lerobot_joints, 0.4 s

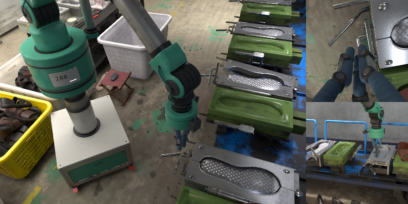R joints -24 34 31 66 0 48 38, 797 337 895, 1 0 -100, 25 97 0, 9. Torso joints 143. Camera 1248 87 1603, -68 24 -69, 39 92 -6
{"j1.pos": -23.7, "j2.pos": 34.0, "j3.pos": 31.5, "j4.pos": 65.8, "j5.pos": -0.1, "j6.pos": 48.4, "j7.pos": 38.5, "grip.pos": 7, "t1.pos": 143.3}

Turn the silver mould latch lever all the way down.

{"j1.pos": -22.7, "j2.pos": 24.4, "j3.pos": 33.0, "j4.pos": 73.7, "j5.pos": 0.0, "j6.pos": 48.7, "j7.pos": 37.4, "grip.pos": 67, "t1.pos": 143.3}
